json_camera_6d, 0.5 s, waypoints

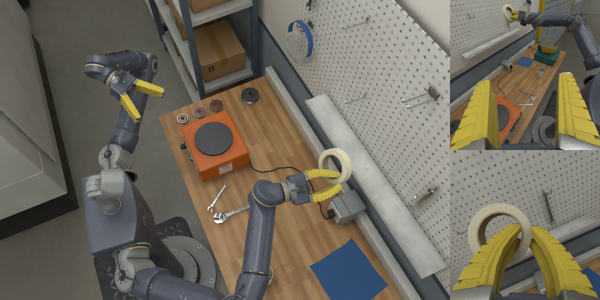R 353 94 1182, 98 -21 6, 21 98 -1, 16. L -262 -152 1354, 80 60 3, -52 73 -44, 110. Camera 1739, -7 -48 -88
{"right": {"position": [0.353, 0.094, 1.182], "rotation": [0.060, -0.025, -0.998, 0.209, 0.978, -0.012], "gripper": 0.016}, "left": {"position": [-0.262, -0.152, 1.354], "rotation": [0.285, -0.337, -0.897, -0.524, 0.729, -0.441], "gripper": 0.110}}

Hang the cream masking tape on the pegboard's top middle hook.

{"right": {"position": [0.409, -0.007, 1.017], "rotation": [-0.252, 0.205, -0.946, 0.344, 0.932, 0.111], "gripper": 0.000}, "left": {"position": [-0.262, -0.152, 1.354], "rotation": [0.285, -0.338, -0.897, -0.524, 0.729, -0.441], "gripper": 0.110}}
